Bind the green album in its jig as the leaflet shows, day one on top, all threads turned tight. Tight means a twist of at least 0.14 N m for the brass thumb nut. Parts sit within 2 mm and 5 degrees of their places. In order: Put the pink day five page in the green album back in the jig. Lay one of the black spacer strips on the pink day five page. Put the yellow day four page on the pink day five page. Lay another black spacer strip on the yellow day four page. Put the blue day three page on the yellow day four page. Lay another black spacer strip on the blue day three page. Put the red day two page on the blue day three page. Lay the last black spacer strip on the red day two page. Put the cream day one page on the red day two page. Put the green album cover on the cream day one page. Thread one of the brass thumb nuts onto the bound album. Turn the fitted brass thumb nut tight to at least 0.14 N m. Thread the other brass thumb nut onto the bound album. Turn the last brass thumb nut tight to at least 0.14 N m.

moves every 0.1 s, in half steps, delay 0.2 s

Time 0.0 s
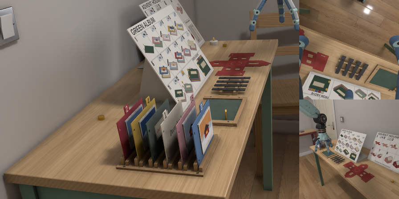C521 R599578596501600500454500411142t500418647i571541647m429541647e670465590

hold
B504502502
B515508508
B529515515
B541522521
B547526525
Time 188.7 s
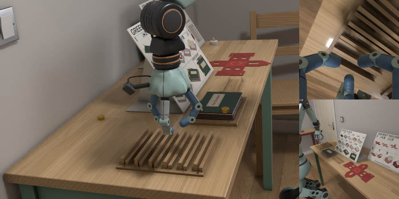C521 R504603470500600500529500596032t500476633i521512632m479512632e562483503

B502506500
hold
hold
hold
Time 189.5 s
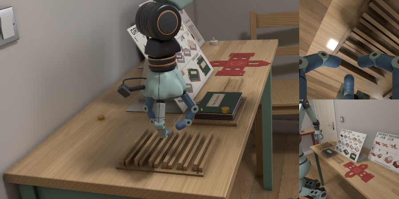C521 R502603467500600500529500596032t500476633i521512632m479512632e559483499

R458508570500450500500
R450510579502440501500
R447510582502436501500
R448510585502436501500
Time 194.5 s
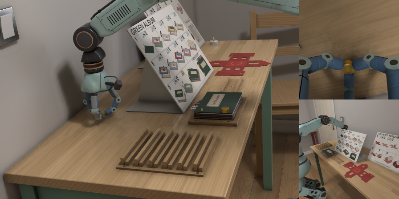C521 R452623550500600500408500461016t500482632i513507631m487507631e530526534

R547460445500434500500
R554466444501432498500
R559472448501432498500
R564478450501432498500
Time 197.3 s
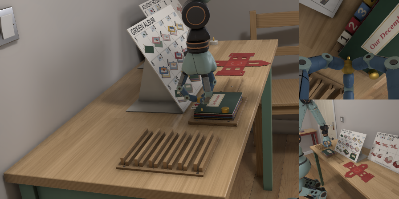C521 R527612529500600500596500474015t500482632i513506631m487507631e570474525

R501518498
R500512500
R500510500
R500510500
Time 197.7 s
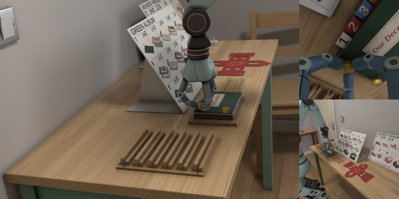C521 R527617529500600500596500474016t500482632i513506631m487507631e567476525

R500508500
R500506500
hold
hold
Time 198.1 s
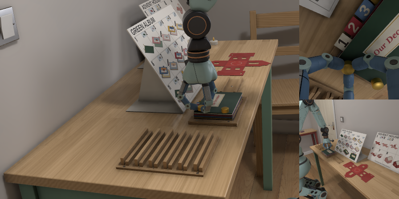C521 R527618529500600500596500473015t500482631i513506631m487507631e565477526

R500504500500550500500t500508495i490494493m510494494
R500504500498600499500t500513491i484491487m516490488
R500504500498618499500i483490486m517490487
R500504500500618500500t500513491m517489487
R502502501500618500500
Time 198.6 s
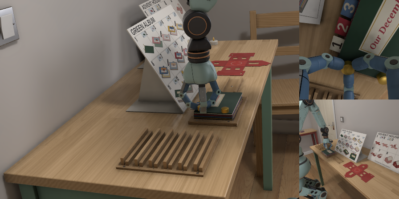C521 R527618529500600500587500450015t500482631i513506631m487507631e565477526

R502502501498620499500
R502502501498622499500
R502502501498620499500
R504502501499620502500
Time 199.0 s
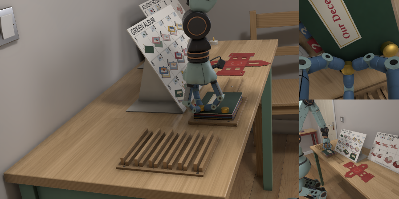C521 R527618529500600500505500400015t500483631i513506631m487507631e565477525

R503502503499622502500
R504502501498618499500
R504502501498618499500
R504502501498620499500
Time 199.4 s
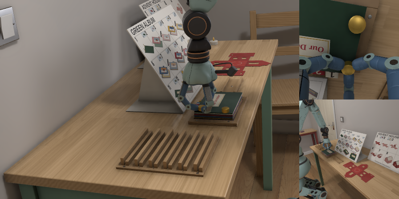C521 R527618529500600500425500434015t500483631i513507631m487507631e565477525

R502500501500620500500
R502500501500622500500
R502500501499622502500
R502500501499620502500
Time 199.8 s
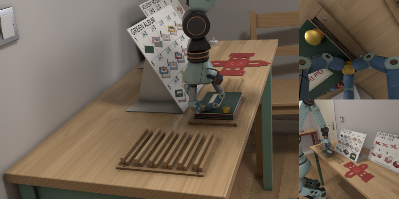C521 R527618529500600500401500516015t500483631i513506631m487507631e565477526

R502500501498618499500
R500500500498620499500
R500500500500620500500
R501500498500618500500t500512492i483491487m516489488
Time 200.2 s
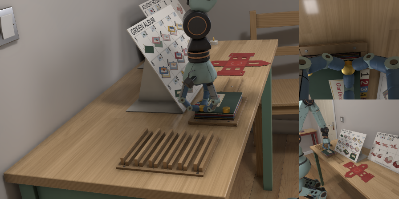C521 R527618529500600500451500587015t500483631i513506631m487507631e565477526

R499500497500618500500
R498500499500618500500
R500500500500618500500
R500500500499618502500
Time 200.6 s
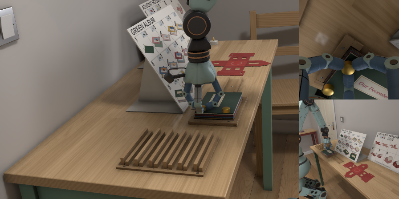C521 R527618529500600500538500592015t500483631i513506631m487507631e565477526

R500500500499612502500t500509494i488493491m512492491
R500500500498578499500t500503498i495497497m504497497
R500500500498540499500t500499500i501500500m499500500
R499500502500514500500t500497500i503502500m498502500
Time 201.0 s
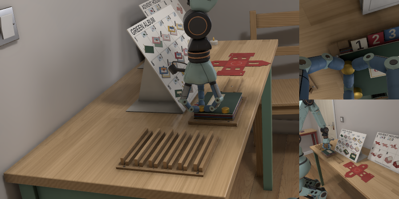C521 R527618529499600500595500531015t500483631i513506631m487507631e565477526

Rt500496500i503502500m497502500
hold
Rt500499500
R500500500500492500500i502502500m498501500
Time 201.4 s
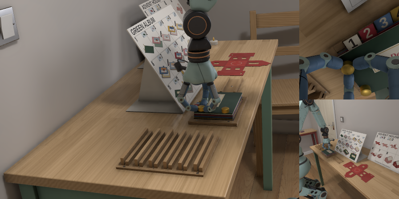C521 R527618529500600500599500513021t500479632i515507631m484508632e565477526

R501500498500450500500t500500501i502502501
R501500498500406500500i502502501m498501501
R500500500502386501500m499501501
R499500502502382501500i501501501
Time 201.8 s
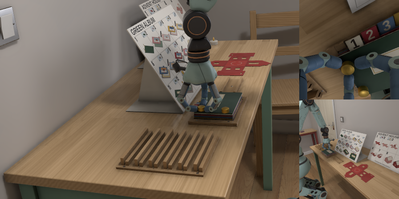C521 R527618529500600500598500521024t500478632i517509631m483509632e565477526

R500500500501380498500
R500500500501380498500
R500498500500382500500
R500498500500382500500
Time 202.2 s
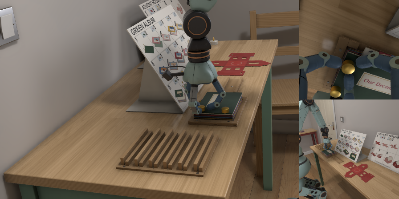C521 R527618529500600500539500592027t500478632i519510633m481510632e565477526

R500500500502380501500
R500500500502382501500
R500500500500382500500
R500500500501382498500
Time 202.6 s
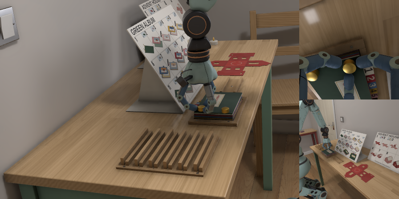C521 R527618529500600500463500593027t500478632i519510633m481510632e565477526

R500500500501380498500
R500500500500380500500
R500500500500380500500
R500500500502380501500
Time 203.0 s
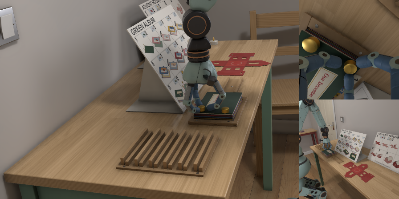C521 R527618529500600500402500518027t500478632i519510633m481510632e565477526

R498500499502380501500
R500500500500380500500
R500500500501380498500
R500500500503382499500
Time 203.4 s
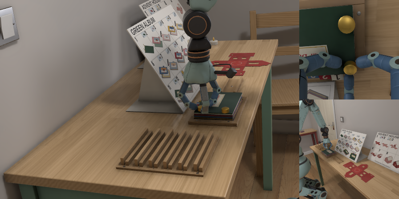C521 R527618529500600500424500435027t500478632i519510633m481510632e565477526

R500500500502382501500
R500498500500380500500
R500498500500380500500
R500500500500382500500t500505500i495498500m504498500
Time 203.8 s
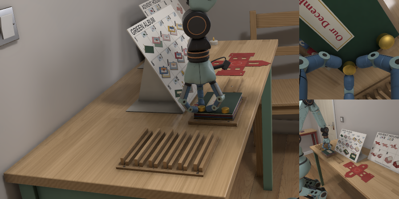C521 R527618529500600500504500400027t500478632i519510633m481510632e565477526

R500500500502382501500
R500500500502388501500t500505500i495498500m504498500
R500500500500422500500t500504500i496498500m501500500
R500500500500470500500t500501498i496498497m504498497
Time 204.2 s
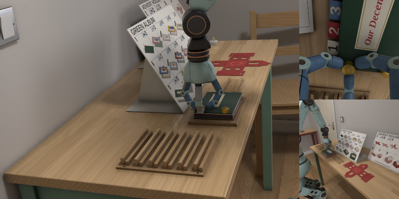C521 R527618529500600500581500441021t500482632i516509633m484509633e565477526

R500500500500536500500t500507494i489493491m512493491
R501500498500592500500t500511491i484490486m518490486
R500500500500616500500t500510494i487492490m515492490
R500500500498620499500t500511493i485492488m516491488
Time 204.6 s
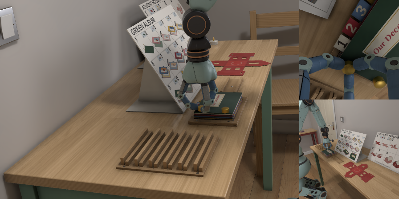C521 R527618529500600500592500460016t500483632i513508632m485508632e565477526

R500500500498618499500t500512492i483492486m517489486
R500498500500620500500i482492486
R500498500500620500500
R500500500500620500500i483492487
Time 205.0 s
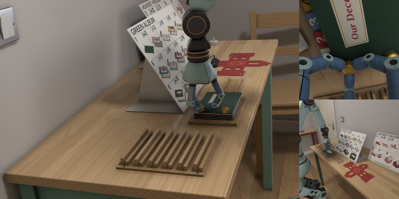C521 R527618529500600500528500404015t500484631i513507631m486509632e565477526

R500500500498620499500
R500500500497620501500
R500498500499620502500t500511493m516489487
R502498501500620500500
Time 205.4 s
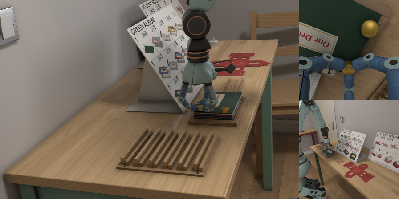C521 R527618529500600500452501412015t500484631i513507631m486508632e565477525

R502500501498618499500i484493488
R500500500497620501500
R500500500497620501500
R500500500499620502500
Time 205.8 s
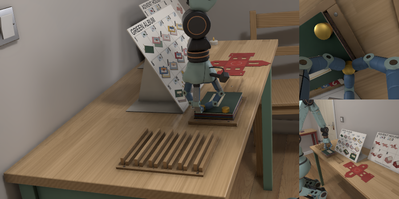C521 R527618529500600500400500494015t500484631i513507631m486508632e565477525

R500500500500620500500
R502500501498618499500
R502500501497618501500
R500498500499620502500
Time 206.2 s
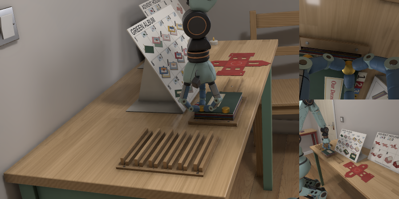C521 R527618529500600500433500575015t500484631i513507631m486508632e565477525

R500498500500620500500
R500500500500620500500
R500500500500618500500i484494489m515489488
R500500500500620500500
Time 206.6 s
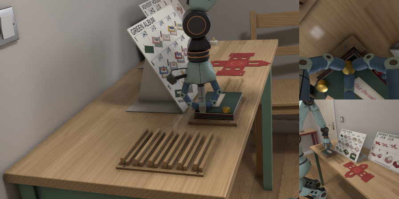C521 R527618529500600500517500599015t500484631i513507631m486508632e565477526

R500500500499620502500
R500498500499612502500t500508495i488495492m512491491
R500498500500578500500t500503499i496498498m504497498
R500500500501540498500t500499500i501500500m499501500
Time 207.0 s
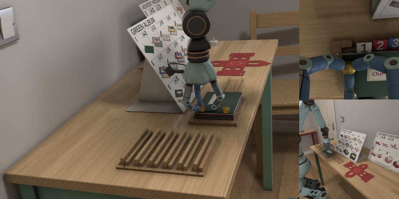C521 R527618529500600500587500548015t500484631i512507631m486508632e565477526

R500500500500514500500t500497500i503501500m498502500
Rt500496499i503502499m497502499
hold
Rt500498500i503502500m498501500
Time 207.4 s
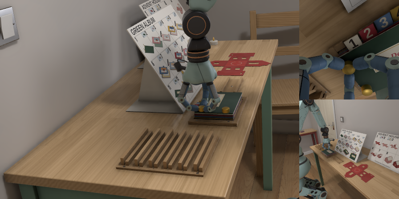C521 R527618529500600500599500512019t500482632i515508632m484509632e565477526

R500500500500492500500t500499501
R500500500500450500500t500499501i502502501
R500500500503406499500t500499501m499500501
R500500500503386499500i501501501
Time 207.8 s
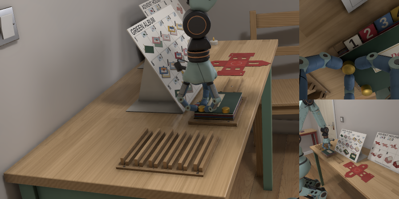C521 R527618529500600500599500514025t500479631i517510632m482511632e565477526

R501500498500382500500
R500500500500380500500
R500500500500382500500
R500500500500382500500
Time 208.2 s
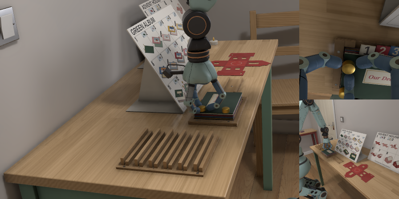C521 R527618529500600500559500580027t500478632i519511632m481511633e565477525

R500500500500382500500
R500500500502380501500
R500500500502380501500
R500500500501380498500
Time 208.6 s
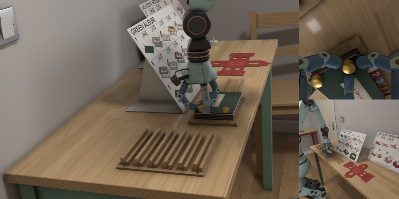C521 R527618529500600500486500599027t500478632i519511633m481511633e565477526

R500500500501382498500
R500500500500380500500
R500500500500380500500
R500500500502380501500
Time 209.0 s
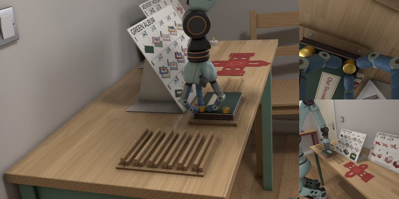C521 R527618529500600500408500540027t500478632i519511633m481511633e565477526

R500500500502380501500
R500500500501382498500
R500500500501382498500
R500500500500380500500
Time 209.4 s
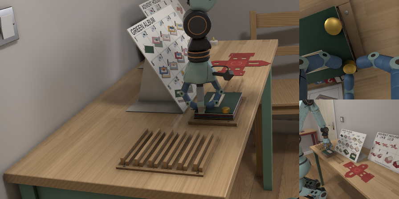C521 R527618529500600500412500453027t500478632i519511633m481511633e565477526

R500500500502382501500
R500500500502382501500
R501500498500380500500
R500500500500380500500
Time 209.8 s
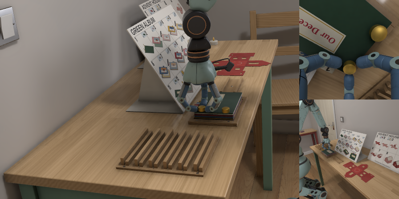C521 R527618529500600500481500402027t500478632i519511633m481511633e565477526

R500500500502380501500t500505500i496497500m504498500
R500500500502380501500
R500500500501388498500t500505500i496497500m504498500
R500500500500422500500t500504500i496498500m504498500
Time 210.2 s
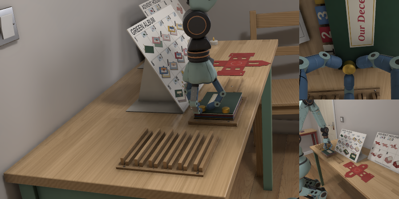C521 R527618529500600500565500424026t500479632i518510633m482510633e565477526

Rt500502498i496498497m504498497
R502500501500536500500t500507494i489494491m512493491
R500500500500592500500t500512491i483490485m518490485
R500500500500616500500t500513491i483490486
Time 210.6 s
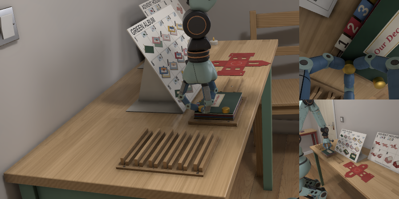C521 R527618529500600500596500471018t500483633i514508633m485508633e565477526

R500498500500620500500i482491486m517489486
R500498500498620499500
R500498500498620499500
R500500500500618500500t500512492i483492487
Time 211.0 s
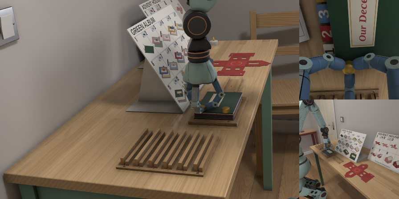C521 R527618529500600500558500419015t500484631i514507631m487509631e565477525

R500500500500620500500
R500498500500620500500
R500498500500618500500m516489487
R500498500498620499500
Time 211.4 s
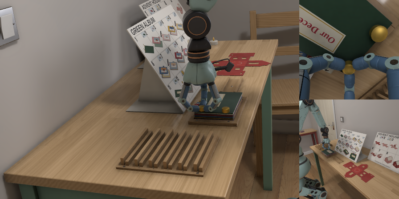C521 R527618529500600500461500408015t500484631i514507631m487508631e565477526

R500500500498620499500
R500500500500620500500t500511492i484492488m515489487
R500500500500620500500
R500498500497618501500
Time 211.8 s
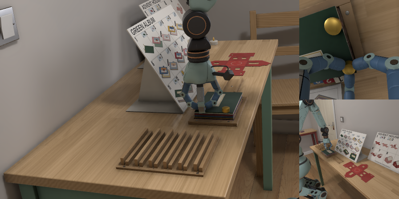C521 R527618529500600500408500462015t500484631i514507631m487508632e565477526

R502498501497622501500
R502498501500620500500
R500500500500620500500
R500500500498620499500
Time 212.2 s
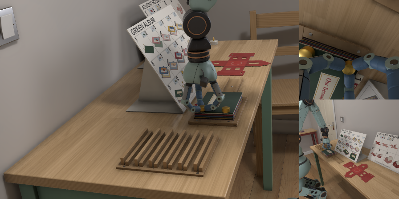C521 R527618529500600500419500558015t500484631i514507631m486508632e565477526

R500500500497620501500
R500500500499620502500
R501498498500620500500
R501498498498618499500
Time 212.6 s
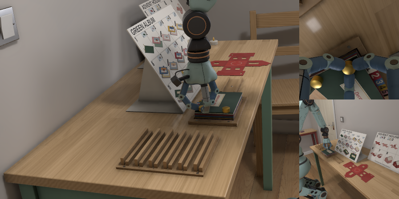C521 R527618529500600500495500600015t500484631i514507631m486508631e565477526

R500500500499618502500
R500500500499620502500
R500498500498614499500t500508495i487495492m512491491
R500498500500578500500t500503498i495498497m504497497
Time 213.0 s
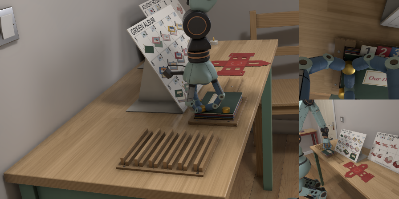C521 R527618529500600500575500566015t500484631i514507631m486508631e565477525

R500500500500538500500t500499500i501500500m499500500
R500500500500514500500t500497500i503501500m497502500
Rt500496500i503502500m497502500
hold
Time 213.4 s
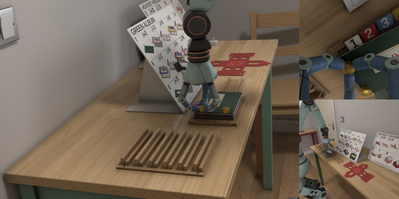C521 R527618529500600500599500515016t500483631i514507632m486508632e565477526

Ri502502500m498501500
R500500500500490500500i502502500
R500500500500450500500t500499501i502502501
R500500500500406500500m499500501
